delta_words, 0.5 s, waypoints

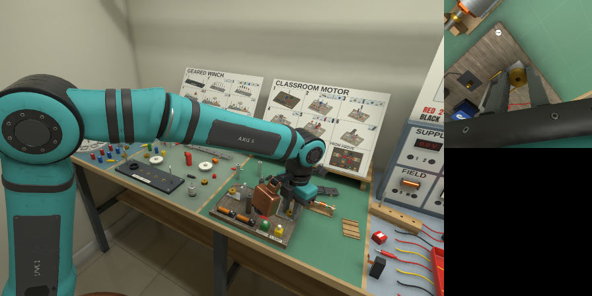R 210 520 538, -1 100 0, 56 0 -83, 25. Camera 558, 0 49 87, 100 -1 0

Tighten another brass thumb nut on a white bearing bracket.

R away 1 tipaway 0 open 11
